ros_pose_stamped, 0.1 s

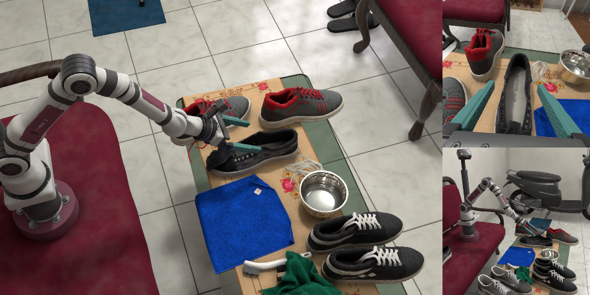R 586 -21 559, 81 1 -59, 1 -100 0, 80. Camera 305 -814 1712, 14 56 -82, 96 -29 -3
pose: {position: {x: 0.5860, y: -0.0210, z: 0.5591}, orientation: {x: -0.892, y: -0.003, z: -0.453, w: 0.002}}
gripper: {position: 0.0800}

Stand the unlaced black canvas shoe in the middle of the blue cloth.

pose: {position: {x: 0.5910, y: -0.0241, z: 0.5361}, orientation: {x: -0.891, y: -0.001, z: -0.453, w: 0.000}}
